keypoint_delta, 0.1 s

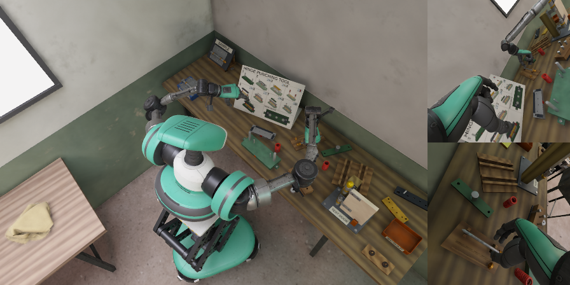R 349 1327 837, -15 91 39, 28 42 -86, 25, tips 15 27 125, 24 67 125, 6 67 125, -10 40 66, -21 39 60. L -3 1127 951, 33 93 19, -94 33 1, 54, tips 15 1 124, 15 -93 125, 6 -44 74, -10 -40 66, -21 -39 59. Base. Camera 1402, -10 84 54, 99 11 0

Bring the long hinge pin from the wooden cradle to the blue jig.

R504511505500500497498497505t500500500i500500500m500500499r500500501l501500500 L500500500505499500496502500t500500500m500500500r500500500l500499500 B500500500
